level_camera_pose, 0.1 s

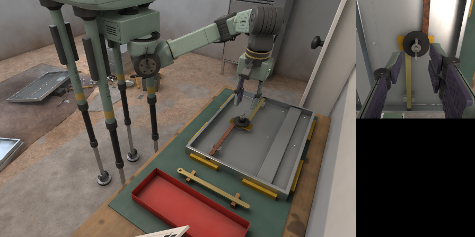R 223 406 619, 0 100 0, -84 0 55, 38. Base. Camera 1346, 1 61 79, 100 -1 0
R556602405500600500416500555038 B500500500

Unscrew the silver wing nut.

R556603405500600500417500555038
